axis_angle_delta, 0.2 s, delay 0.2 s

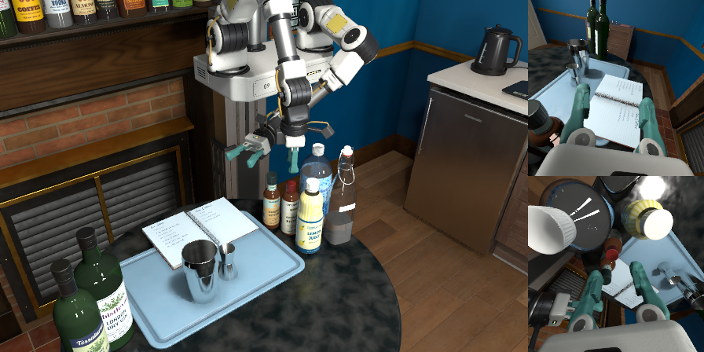R 438 -234 237, 0 0 -100, 84 -54 -1, 39. L 279 -289 189, 21 -95 -22, -97 -19 -12, 69. Camera 1178 -892 840, -66 51 -55, 61 80 1

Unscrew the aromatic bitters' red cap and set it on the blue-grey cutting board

right position: -0.8 0.4 -2.5; rotation: -0.02 0.00 -1.00 9.0
left position: -0.7 -2.0 -1.3; rotation: -0.78 0.60 0.15 9.5
